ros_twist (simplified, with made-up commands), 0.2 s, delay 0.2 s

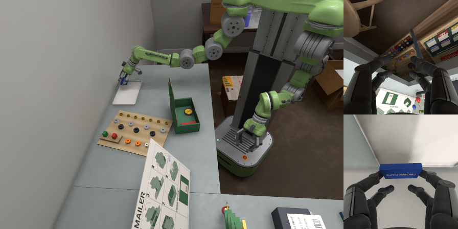R 542 -737 78, 45 -46 -77, 71 70 0, 73, tips 19 -44 147, 18 46 146, -18 24 144, -18 -23 144. L 430 175 42, 41 -1 -91, 2 100 0, 40, tips 19 28 146, 18 -28 146, -18 -28 147, -18 28 147. Base. Camera 1004 336 852, -43 -53 -73, -71 69 -8

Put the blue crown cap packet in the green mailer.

right_twist: {linear: {x: 0.000, y: 0.000, z: 0.000}, angular: {x: 0.00, y: 0.00, z: 0.00}}
right_gripper: {position: 0.058}
right_thumb: {thumb_x: 0.000, thumb_y: -0.029, thumb_z: 0.005}
right_index: {index_x: 0.000, index_y: 0.039, index_z: 0.010}
right_middle: {middle_x: 0.000, middle_y: 0.038, middle_z: 0.007}
right_ring: {ring_x: 0.000, ring_y: -0.038, ring_z: 0.007}
left_twist: {linear: {x: 0.000, y: 0.000, z: 0.000}, angular: {x: 0.00, y: 0.00, z: 0.00}}
left_gripper: {position: 0.040}
left_thumb: {thumb_x: 0.000, thumb_y: 0.000, thumb_z: 0.000}
left_index: {index_x: 0.000, index_y: 0.000, index_z: 0.000}
left_middle: {middle_x: 0.000, middle_y: 0.000, middle_z: 0.000}
left_ring: {ring_x: 0.000, ring_y: 0.000, ring_z: 0.000}
cmd_vel: {linear: {x: 0.000, y: 0.000}, angular: {z: 0.00}}
